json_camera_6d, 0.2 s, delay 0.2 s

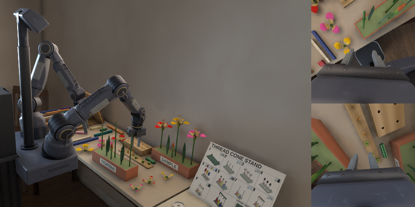R -127 261 1814, -9 94 32, 91 -5 41, 32. L -422 155 1759, 14 93 33, 14 31 -94, 56. Base. Camera 925, 8 -95 -30
{"right": {"position": [-0.127, 0.261, 1.814], "rotation": [-0.397, -0.334, 0.855, 0.913, -0.048, 0.405], "gripper": 0.032}, "left": {"position": [-0.422, 0.155, 1.759], "rotation": [0.979, -0.183, 0.090, 0.144, 0.309, -0.940], "gripper": 0.056}, "base": [0.000, 0.000, 0.000]}

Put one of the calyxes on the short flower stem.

{"right": {"position": [-0.125, 0.298, 1.850], "rotation": [-0.400, -0.312, 0.862, 0.913, -0.052, 0.405], "gripper": 0.032}, "left": {"position": [-0.490, 0.149, 1.823], "rotation": [0.997, -0.041, -0.065, -0.050, 0.297, -0.954], "gripper": 0.056}, "base": [0.000, 0.000, 0.000]}
